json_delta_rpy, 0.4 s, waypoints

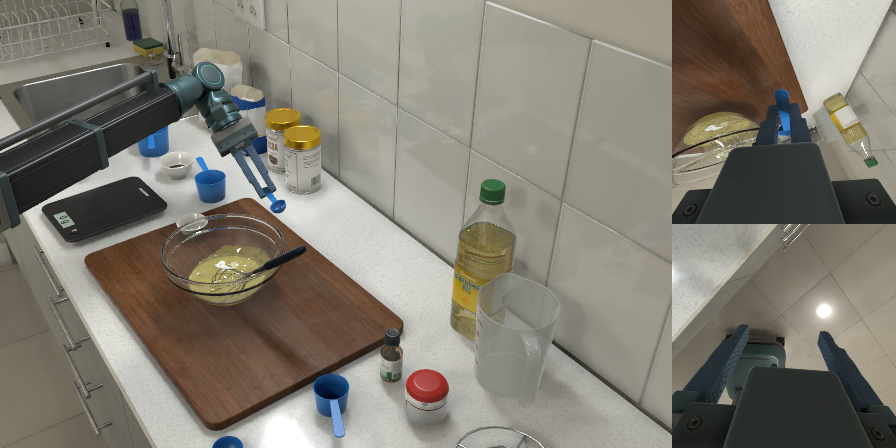R 732 -197 950, -1 0 -100, -3 -100 0, 80. L 443 759 1025, 60 -42 -68, 76 55 34, 11. Camera 835 -404 1748, -18 82 -55, 98 21 -1

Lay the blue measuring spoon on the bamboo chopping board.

{"right": {"position": {"x": -0.2, "y": 0.0, "z": 0.2}}, "left": {"position": {"x": -16.2, "y": 5.0, "z": -27.5}, "rotation": {"roll": -6.9, "pitch": 20.0, "yaw": 12.6}, "grip": 0.00}}
